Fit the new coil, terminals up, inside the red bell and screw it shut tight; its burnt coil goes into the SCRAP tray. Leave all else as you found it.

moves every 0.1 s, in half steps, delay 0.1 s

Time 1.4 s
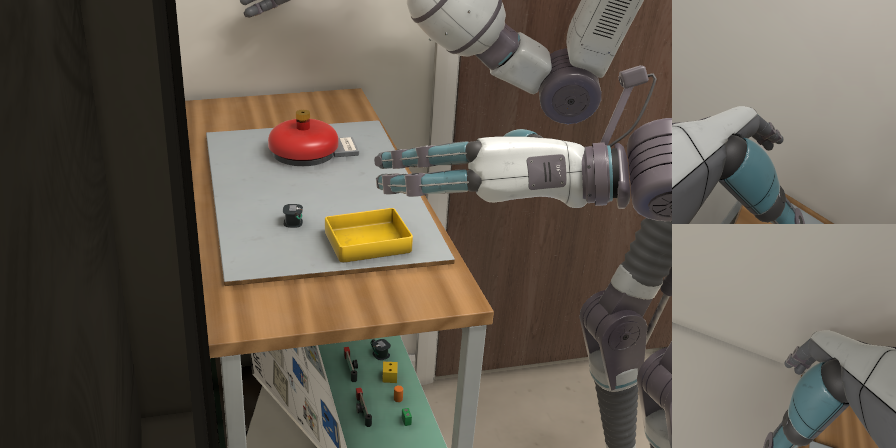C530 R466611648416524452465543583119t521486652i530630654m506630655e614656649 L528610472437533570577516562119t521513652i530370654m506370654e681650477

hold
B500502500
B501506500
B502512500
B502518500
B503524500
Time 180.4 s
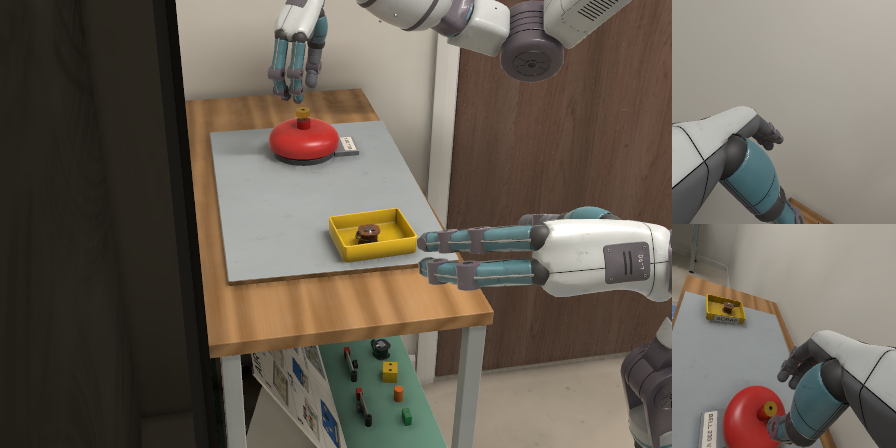C530 R486636600500600500456500410052t521522653i534594654m509594654e592631641 L536610430437533570577516562119t521513652i530370654m506370654e689650434

R502520500t500510500i500491500m500490500
R502522502t500511500i500490500m500489500
R502526500t500510500i500489500m500489500
R502526500t500510500i500489500m500490500
R500524500t500503500i500496500m500495500e509510491
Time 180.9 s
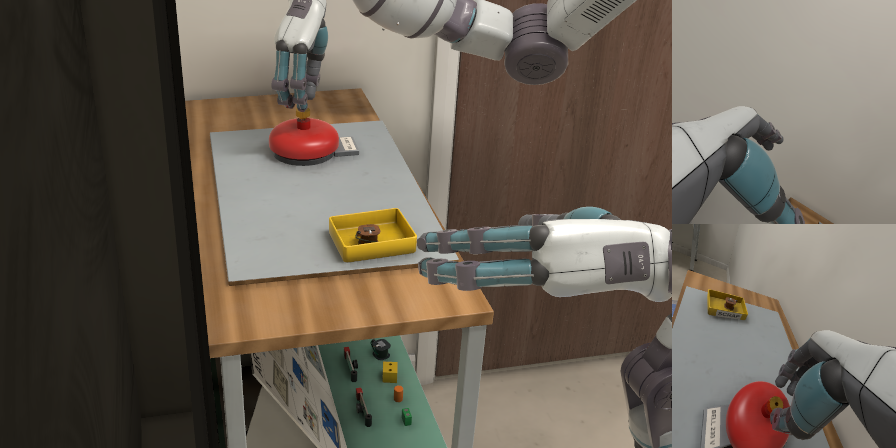C530 R486641600500600500456500410026t522535653i534582654m509581654e594632641 L536610430437533570577516562119t521513652i530370654m506370654e689650434

R500520500t500503500i500496500m500497500
R500518500i500499500
R500518500t500506498i499497499m500497499
R500514498t501508498i499497499m500496499
R500508498t501509498i499496499m500495498
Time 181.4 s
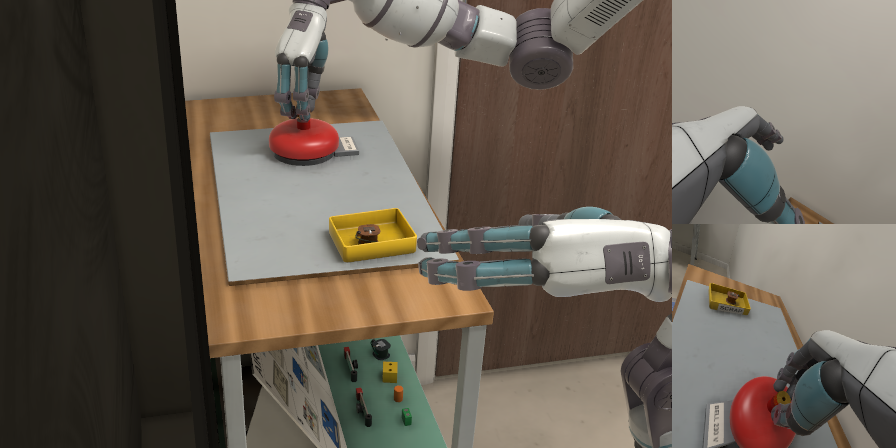C530 R487646601500600500456500410017t521538653i534575654m509575655e596634639 L536610430437533570577516562119t521513652i530370654m506370654e689650434

Rt501510498
Rt501511497i500496499
Rt501512497m499495498
R498506500500508500500
R498506500500546498500t501513497i499495499m499494498
R500506502500588498500t501514496m500494498e557550460
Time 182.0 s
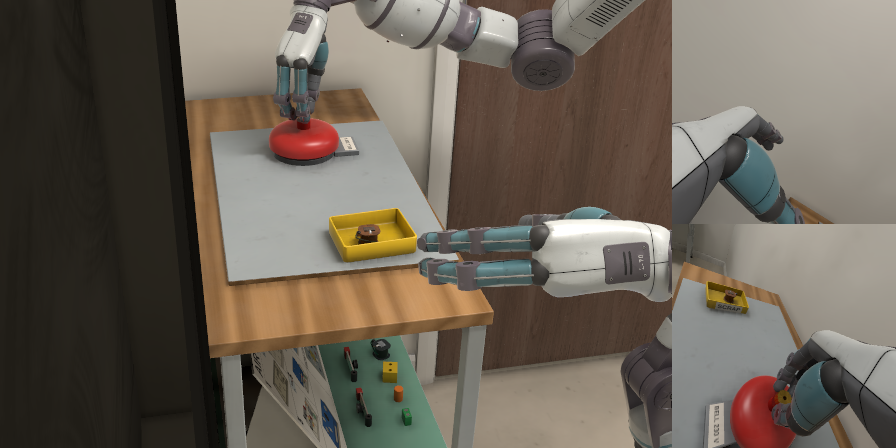C530 R486647601500600500450500413015t521539653i534574654m509574654e597635639 L536610430437533570577516562119t521513652i530370654m506370654e689650434

R500504502500608500500t502515496i499494498m500494498
R500504502500612500500t502515496e551558420
R500504502502612500500t502516495i498492497m500493497
R500504502502612498500
R500502504502612498500t502515496
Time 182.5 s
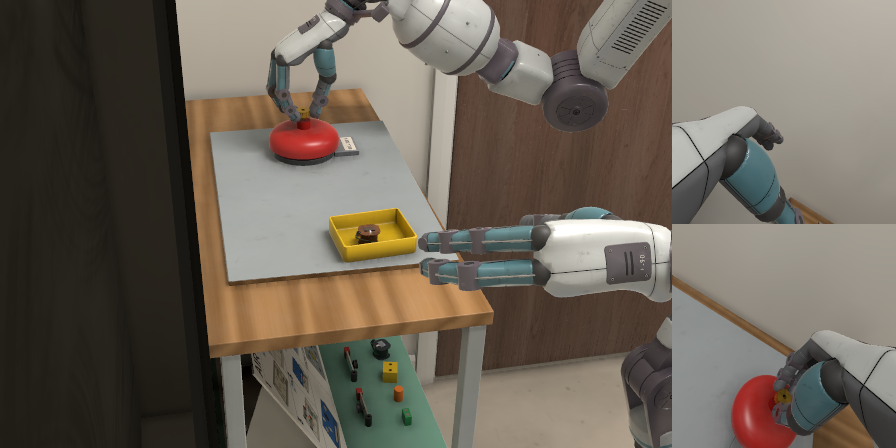C530 R487647601501600499400501494014t521540653i534575654m509574654e608648622 L536610429437533570577516562119t521513652i530370654m506370654e689650434

R500502504502612498500
R498502502504614498500t501516495
R500502502504614498500
R500502502504612496500
R498502502504610496500
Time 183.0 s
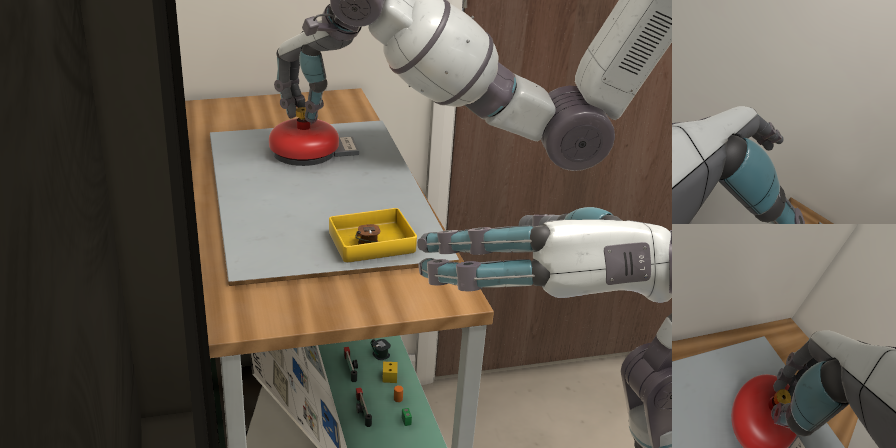C530 R487647601499600498445501583014t522539653i534575654m509573654e602652590 L536610429437533570577516562119t521513652i530370654m506370654e689650434

R498502504504602496500e432460394
R498500504504590496500e437448366
R500500502502572496500t503519495e446444369
R502502498502538496500t503521494
R502502500504512498500
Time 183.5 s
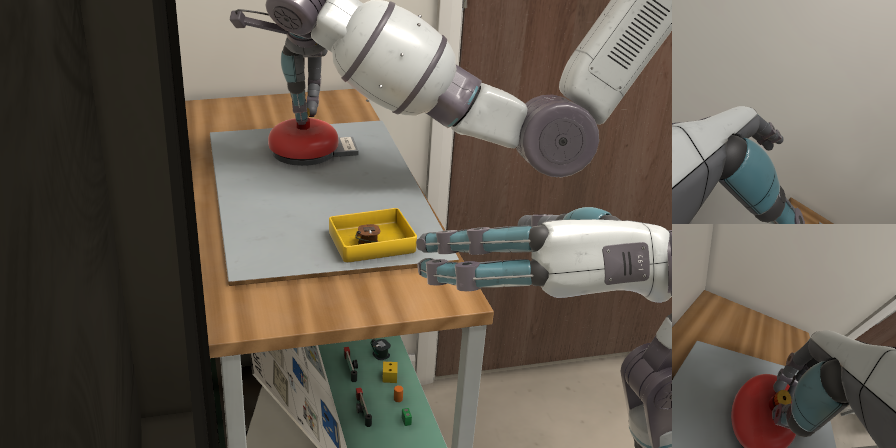C530 R486646601500600499522501598014t521540653i534575654m509574654e584639556 L535610429437533570577516562119t521513652i530370654m506370654e689650434

Rt503517495
hold
Rt502510498i499495499m500496499
Rt500502500i500499500m500499500
Rt499500500i500501500m500501500
